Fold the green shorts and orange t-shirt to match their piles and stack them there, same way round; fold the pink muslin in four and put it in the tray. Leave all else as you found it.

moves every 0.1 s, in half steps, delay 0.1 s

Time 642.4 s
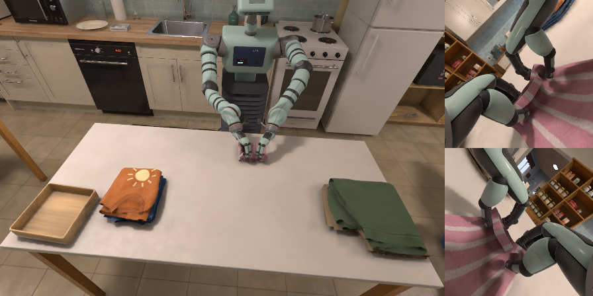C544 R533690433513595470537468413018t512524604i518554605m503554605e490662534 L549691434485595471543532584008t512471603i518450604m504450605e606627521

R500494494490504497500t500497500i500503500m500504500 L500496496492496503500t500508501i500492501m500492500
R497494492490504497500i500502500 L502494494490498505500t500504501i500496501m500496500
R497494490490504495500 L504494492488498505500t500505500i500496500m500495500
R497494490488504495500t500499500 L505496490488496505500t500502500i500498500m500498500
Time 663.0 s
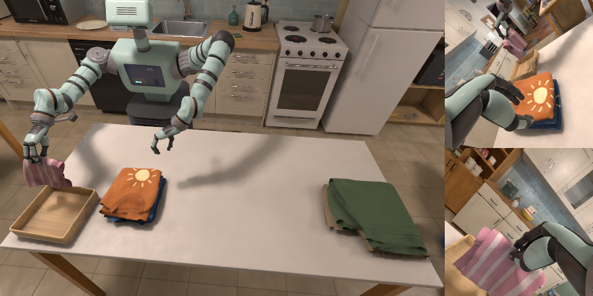C544 R356642379495593463488463408000t515538602i518550606m502547604e325647470 L448655406485598491586518549029t512481604i518439605m503439605e504580477

E452456
hold
hold
hold
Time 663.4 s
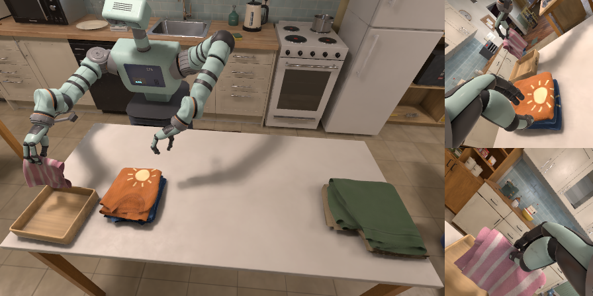C544 R356642379495593463488463408000t515538602i518550606m502547604e325647470 L448655406485598491586518549029t512481604i518439605m503439605e504580477

hold
hold
hold
R499498496498500501500
R498502488494500502500
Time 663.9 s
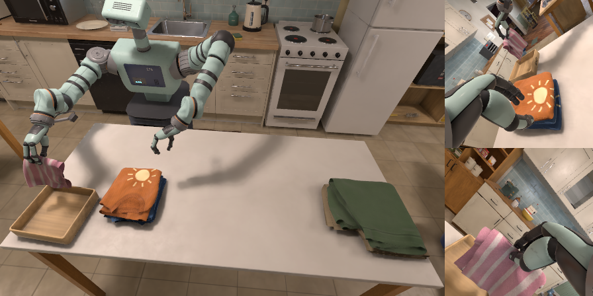C544 R356642378495593463488462408000t515538602i518550606m502547604e325647470 L448655406485598491586518549029t512481604i518439605m503439605e504580477

R498506480492500500500
R498510471490500501500
R497512468488500502500
R496514466486500502500
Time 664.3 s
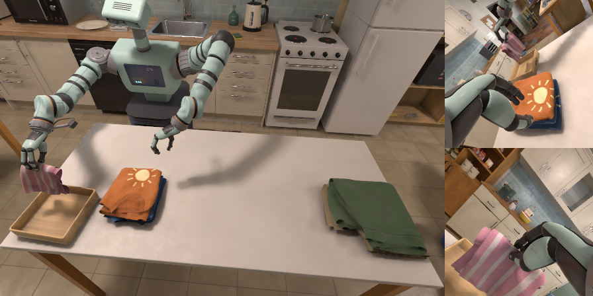C544 R356644371494590456488456411000t515538602i518550606m502547604e326647470 L448655406485598491586518549029t512481604i518439605m503439605e504580477

R496516466486502502500
R496520466485502500500
R497520468485500500500
R497522468486500502500
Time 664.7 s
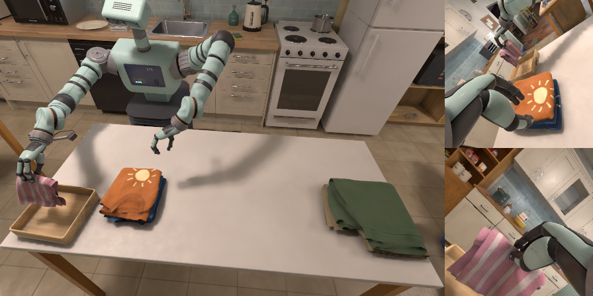C544 R355649363493585448488447416000t515538602i518550606m502547604e329647469 L448655406485598491586518549029t512481604i518439605m503439605e504580477

R495522468486500502500
R495524470486500502500
R495526468484500503500m502490495
R494526466484500501500
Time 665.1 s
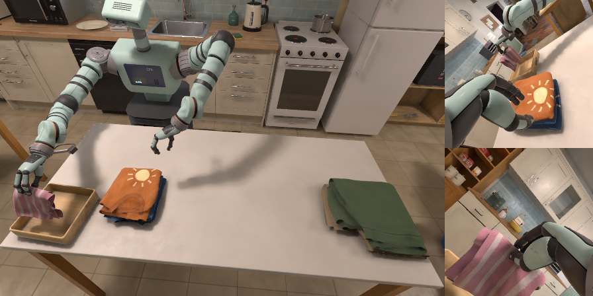C544 R354655354491579439489439422000t515538602i518550606m503548605e333648468 L448655406485598491586518549029t512481604i518439605m503439605e504580477

R495528470484500501500
R495532476484500503500
R496534487488500502500
R497534497492500500500
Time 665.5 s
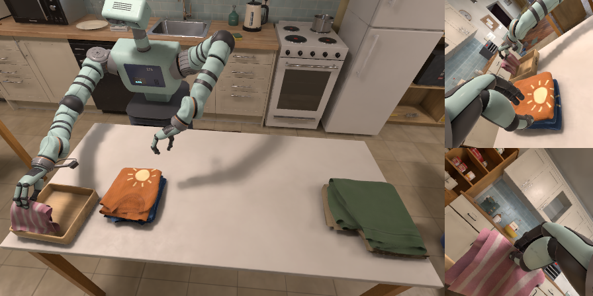C544 R353662348490572432490431428000t515538602i518550606m504548605e340648467 L448655406485598491586518549029t512481604i518439605m503439605e504580477

R499532511502500499500
R501532525512500498500
R501528531516500497500
R502522535518500497500
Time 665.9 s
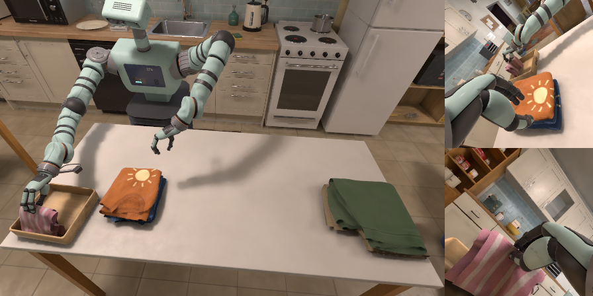C544 R354670351491576436489435424000t515538602i518550606m504548605e338652468 L448655406485598491586518549029t512481604i518439605m503439605e504580477

R503516537518500497500
R505512536516500497500e479508508
R505506530512500498500e485504505
R502502522510500499500
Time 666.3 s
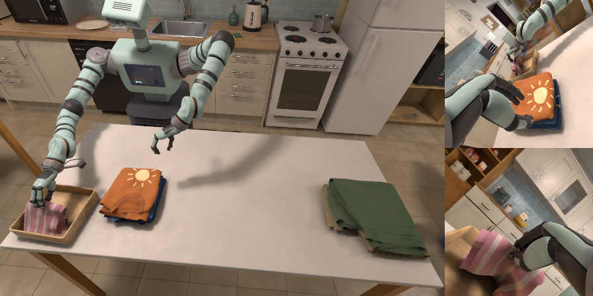C544 R355674358492583445488445418000t515538602i518550606m504548605e333656471 L448655406485598491586518549029t512481604i518439605m503439605e504580477

R500500515
hold
hold
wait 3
R500496508502500499500
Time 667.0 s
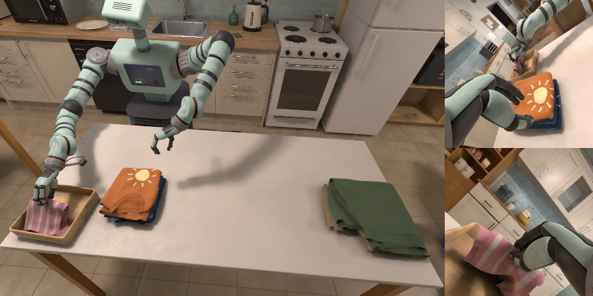C544 R355674360492585447488447416000t515538602i518550606m504548605e332656471 L448655406485598491586518549029t512481604i518439605m503439605e504580477

R502496512504500499500
R499498519506500498500
R501498523506500498500
R502500527508500500500
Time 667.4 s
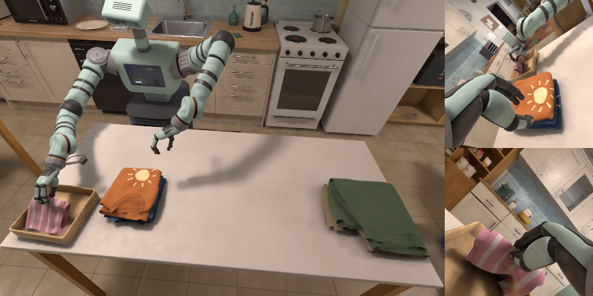C544 R355675362493586450488450414000t515538602i518550606m504548605e330658473 L448655406485598491586518549029t512481604i518439605m503439605e504580477

R504502528510500499500
R504504528510500497500
R502504527510500497500
R502506527510500499500
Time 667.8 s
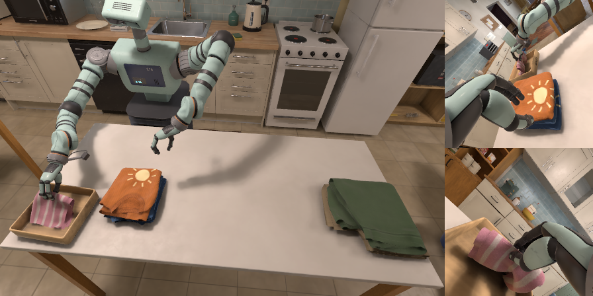C544 R356676368494590456487456411000t515538602i518550606m504548605e328660474 L448655406485598491586518549029t512481604i518439605m503439605e504580477

R503508524510500499500
R502508522510500499500
R502510520510500499500
R501508516
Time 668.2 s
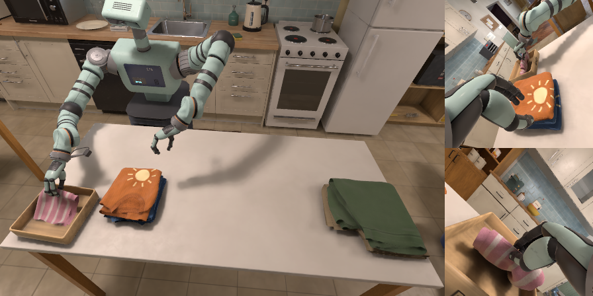C544 R357678373495593463487463408000t515538602i518550606m504548605e327662476 L448655406485598491586518549029t512481604i518439605m503439605e504580477

R500504513504500499500
R500500506504500499500
hold
hold
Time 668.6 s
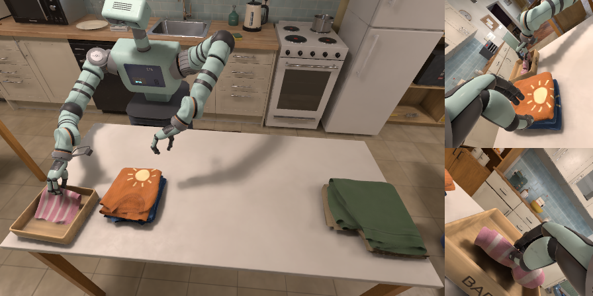C544 R357680375495594466487466407000t515537602i518550606m504548605e327663476 L448655406485598491586518549029t512481604i518439605m503439605e504580477

hold
hold
R499498502498500501500
R499502502496500501500
R499506502494500500500
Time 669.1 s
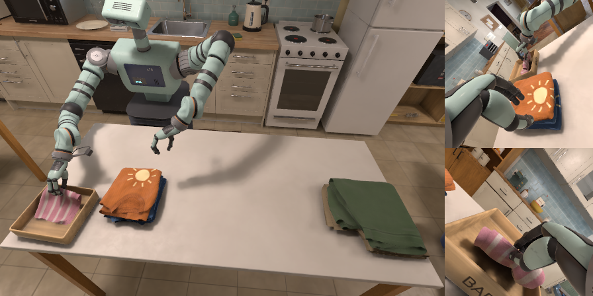C544 R357680375495594465487465407000t515538602i518550606m504548605e327663476 L448655406485598491586518549029t512481604i518439605m503439605e504580477

R501510502494500500500
R500510500492500502500
R499510498492500502500
R499508496492500500500
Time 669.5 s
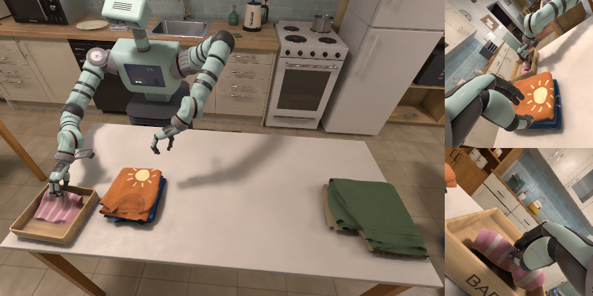C544 R357683374494592460487460409000t515538602i518550606m504548605e327665478 L448655406485598491586518549029t512481604i518439605m503439605e504580477

R498506494494500500500
R496506493494500500500
R497506490494500500500
R497504490496500501500
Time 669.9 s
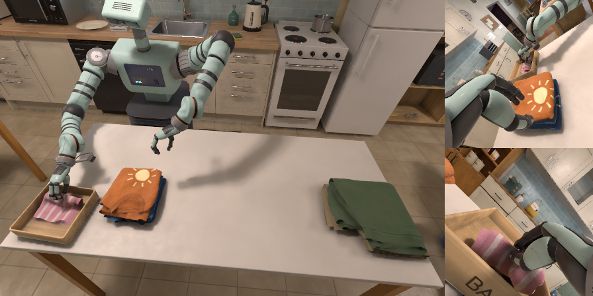C544 R357685371494589456487455411000t515538602i518550606m504548605e328666478 L448655406485598491586518549029t512481604i518439605m503439605e504580477

R497500490496500501500
R498498492496500499500
R496498495
R498498499498500501500
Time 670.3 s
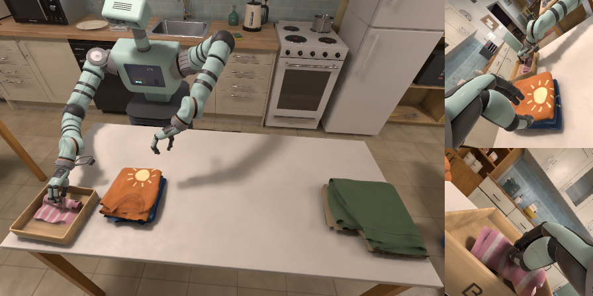C544 R356686369494588454488453412000t515538602i518550606m505548605e329665477 L448655406485598491586518549029t512481604i518439605m503439605e504580477

hold
hold
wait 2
R499492498498500501500
R498486494
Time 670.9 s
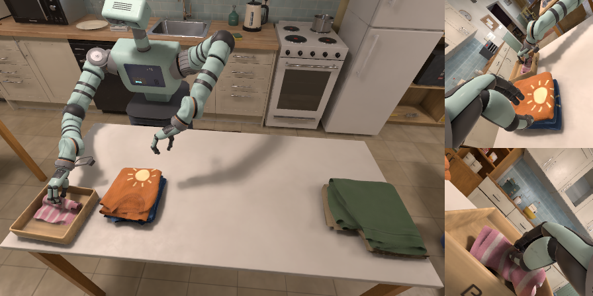C544 R356686368493588453488453413000t515538602i518550606m505548605e329665477 L448655406485598491586518549029t512481604i518439605m503439605e504580477

R497482490496498499500
R497480489494496500500
R495476485492496502500
R497472482490496501500
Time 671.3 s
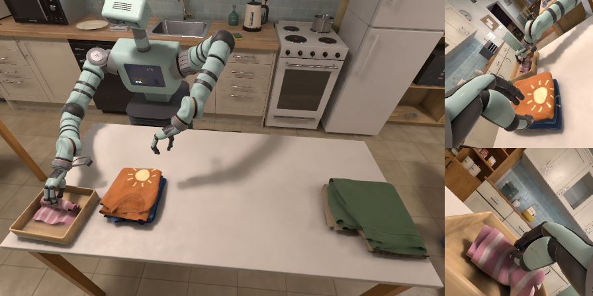C544 R355682365494586449490449415000t515538602i518550606m505548605e329663475 L448655406485598491586518549029t512481604i518439605m503439605e504580477

R497472482490496501500
R497472484488494502500
R497472484485494500500
R495472485485494500500
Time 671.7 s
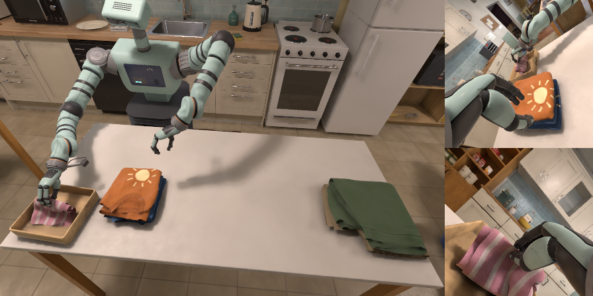C544 R355676360496581442494442419000t515538602i518550606m505548605e330660474 L448655406485598491586518549029t512481604i518439605m503439605e504580477

R495472483485494500500
R497470482485494500500
R495472483488496502500
R495474483486496502500
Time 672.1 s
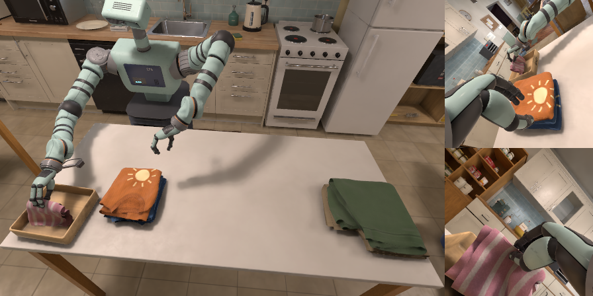C544 R354671355498575434497434425000t515538602i518550606m505548605e330657472 L448655406485598491586518549029t512481604i518439605m503439605e504580477

R495474483484494501500
R494478481481494499500
R494478479479494500500
R492470479479492498500
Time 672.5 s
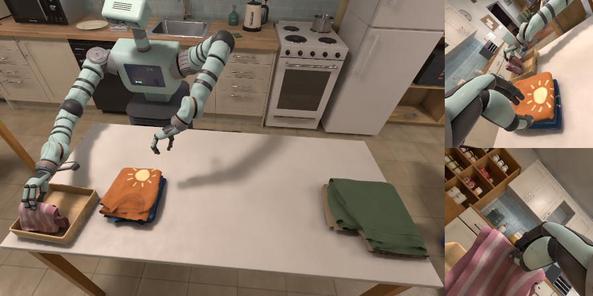C544 R353666350501565424501424435000t515538602i518550606m504548605e335655470 L448655406485598491586518549029t512481604i518439605m503439605e504580477

R483454478477496499500
R487478485484496501500
R486508496
R500510500494496502500e534450481
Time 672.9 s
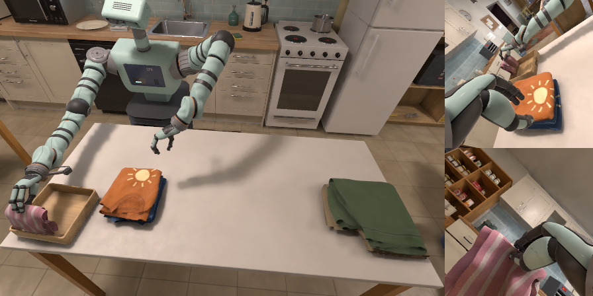C544 R350663345504557418503418443000t515538602i518550606m504548605e346650467 L449655406485598491586518549029t512481604i518439605m503439605e504580477

R516498504494496500500e519454486
R519494509e507482496
Re500496500
R495494510
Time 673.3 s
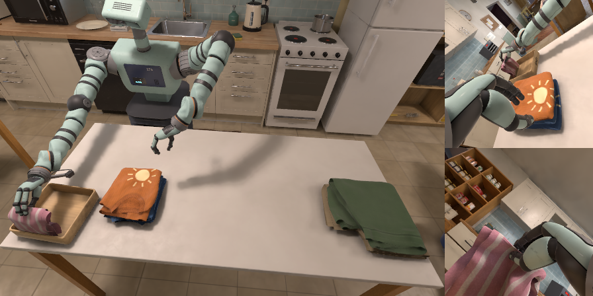C544 R353663344506555416504416445000t515538602i518550605m504548605e349645465 L449655406485598491586518549029t512481604i518439605m503439605e504580477

hold
hold
hold
hold
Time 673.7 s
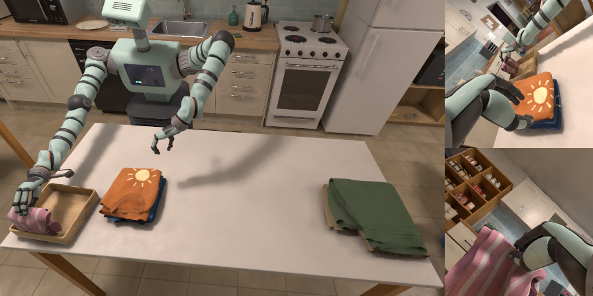C544 R353663344506555417504416445000t515538602i518550605m504548605e349644465 L449655406485598491586518549029t512481604i518439605m503439605e504580477

hold
hold
hold
hold
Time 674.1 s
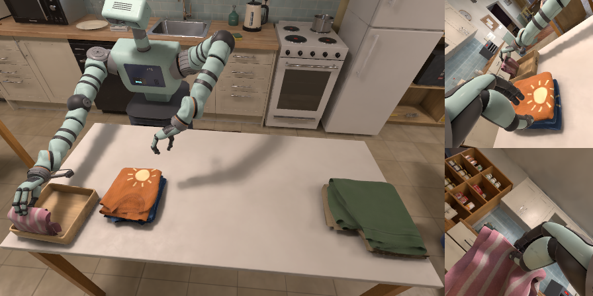C544 R353663344506555417504416445000t515538602i518550605m504548605e349644465 L448655406485598491586518549029t512481604i518439605m503439605e504580477

hold
R499500511500502500500
R499506511502502499500
R499510511506504500500e501510502
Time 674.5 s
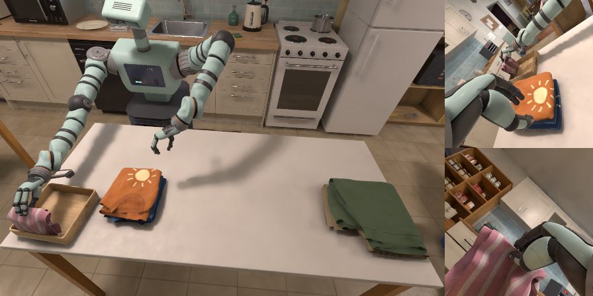C544 R353664344505555417503417445000t515538602i518550605m504548605e349645465 L448655406485598491586518549029t512481604i518439605m503439605e504580477

R497510511509506502500e500524506
R490508516509506502500
R498508521508504500500
R510514526510502499500e455536518
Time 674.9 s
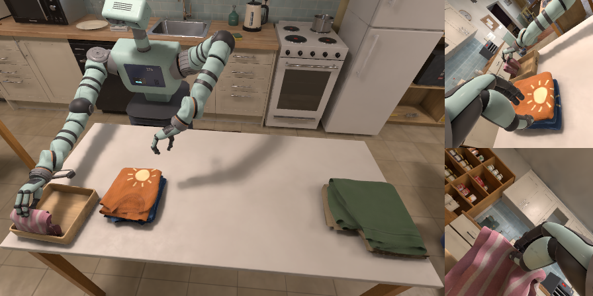C544 R352667346501561421501421439000t515538602i518550605m505548605e346653468 L448655406485598491586518549029t512481604i518439605m503439605e504580477

R511516530513500500500e448522514
R503516530515500500500
R502514527515500500500
R503514524515500500500
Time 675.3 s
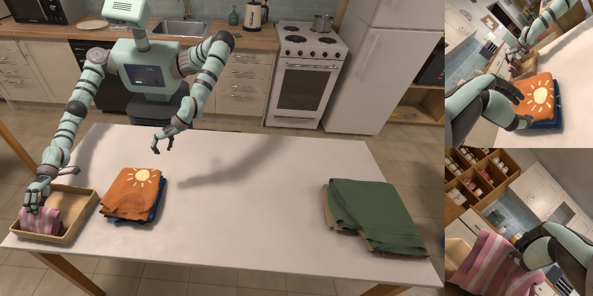C544 R354672351500569428500428431000t515537602i518550605m505548605e336658471 L448655406485598491586518549029t512481604i518439605m503439605e504580477

R503514524515502500500
R503512524515502500500t502525486
R502512522515500500500
R502512522515500500500
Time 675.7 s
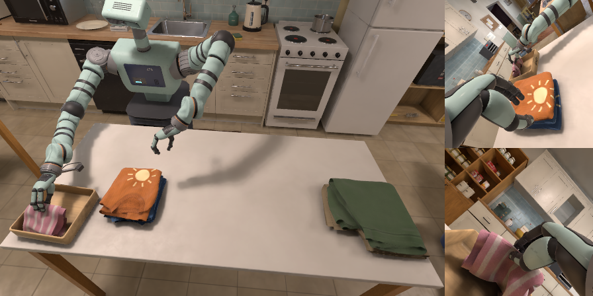C544 R354676356500577436499436423000t515538602i518550606m505548605e331659473 L448655406485598491586518549029t512481604i518439605m503439605e504580477

R502512522513502500500
R502512522513502500500
R502514522512500498500
R502516522512500498500
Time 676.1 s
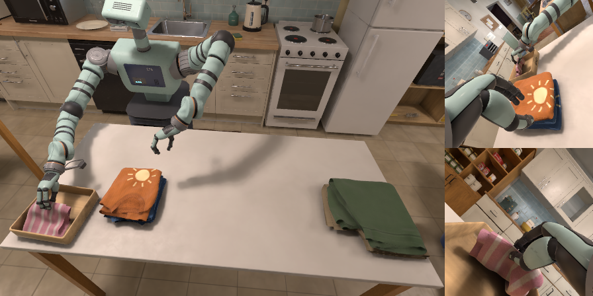C544 R355680360499582443499443418000t515538602i518550606m505548605e329661474 L448655406485598491586518549029t512481604i518439605m503439605e504580477

R502514522513502500500
R502512522513500500500e494496500
R502514522513500500500
R502514520512500498500
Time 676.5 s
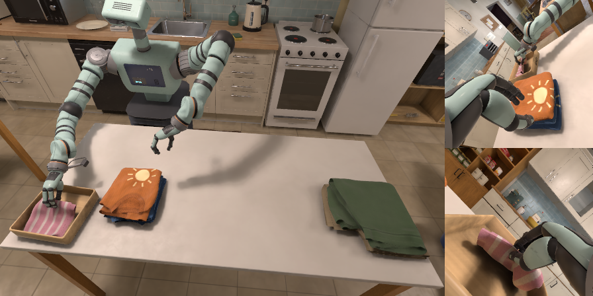C544 R356684365499587451498451413000t515538602i518550606m505548605e327661475 L448655406485598491586518549029t512481604i518439605m503439605e504580477

R503512516510500499500
R502508512508500500500
R501504510506500500500
R500500508
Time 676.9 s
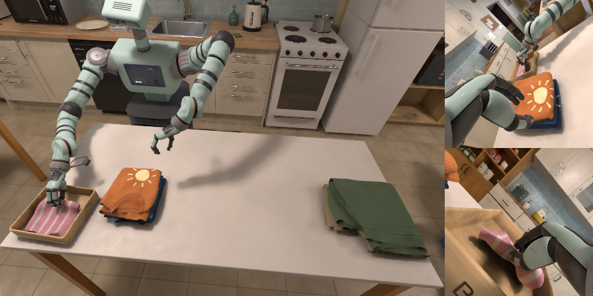C544 R356687367499590457498457410000t515538602i518550606m505548605e327662476 L448655406485598491586518549029t512481604i518439605m503439605e504580477

hold
hold
hold
R501498504506502498500
R503502503512504498500
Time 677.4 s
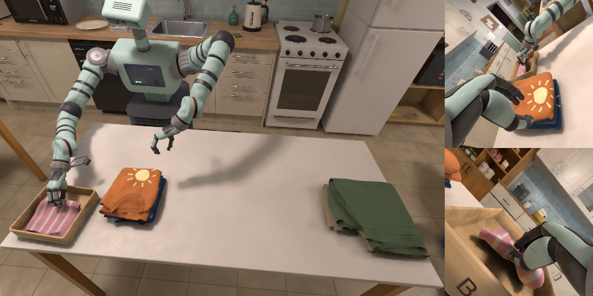C544 R356687368499591458498458409000t515538602i518550606m505548605e327662475 L448655406485598491586518549029t512481604i518439605m503439605e504580477

R506502505515504500500
R504500505515504500500
R504500505512504498500
R504502505512504498500
